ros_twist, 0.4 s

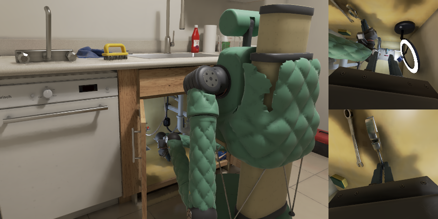R 653 29 32, 3 -37 -93, -25 90 -37, 8. L 496 188 239, 83 -14 -55, 22 97 7, 30. Base. Camera -735 931 906, 82 -50 -28, -52 -85 1

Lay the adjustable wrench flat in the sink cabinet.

right_twist: {linear: {x: 0.003, y: -0.005, z: -0.004}, angular: {x: -0.32, y: -0.09, z: 0.06}}
right_gripper: {position: 0.018}
left_twist: {linear: {x: 0.000, y: 0.000, z: 0.000}, angular: {x: 0.00, y: 0.00, z: 0.00}}
left_gripper: {position: 0.030}
cmd_vel: {linear: {x: 0.000, y: 0.000}, angular: {z: 0.000}}
